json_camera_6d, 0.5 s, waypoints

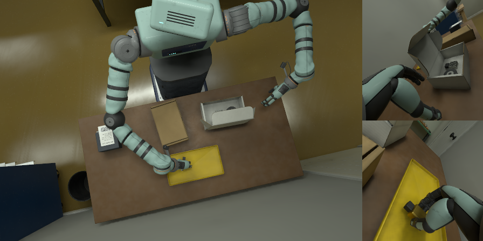R 14 221 1209, 0 14 99, 99 16 -2, 19, tips 13 21 104, 18 53 105, 3 53 105. L 422 -114 1148, -30 21 93, 55 -76 35, 66, tips 13 0 104, 18 -78 105, 3 -78 105. Base. Camera 1975, 0 -14 -99
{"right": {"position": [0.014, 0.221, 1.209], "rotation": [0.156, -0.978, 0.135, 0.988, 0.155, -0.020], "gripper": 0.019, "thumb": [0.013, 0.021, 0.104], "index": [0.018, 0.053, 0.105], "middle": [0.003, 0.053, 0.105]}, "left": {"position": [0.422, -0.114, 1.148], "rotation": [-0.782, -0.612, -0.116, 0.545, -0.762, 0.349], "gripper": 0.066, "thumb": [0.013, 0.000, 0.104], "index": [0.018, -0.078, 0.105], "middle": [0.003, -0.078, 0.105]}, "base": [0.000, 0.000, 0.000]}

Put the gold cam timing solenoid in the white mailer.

{"right": {"position": [0.011, 0.187, 1.128], "rotation": [0.198, -0.971, 0.131, 0.980, 0.200, 0.005], "gripper": 0.005, "thumb": [0.015, 0.044, 0.097], "index": [0.017, 0.038, 0.100], "middle": [0.004, 0.046, 0.103]}, "left": {"position": [0.422, -0.114, 1.148], "rotation": [-0.782, -0.612, -0.115, 0.545, -0.762, 0.349], "gripper": 0.065, "thumb": [0.013, 0.000, 0.104], "index": [0.018, -0.078, 0.105], "middle": [0.003, -0.078, 0.105]}, "base": [0.000, 0.000, 0.000]}
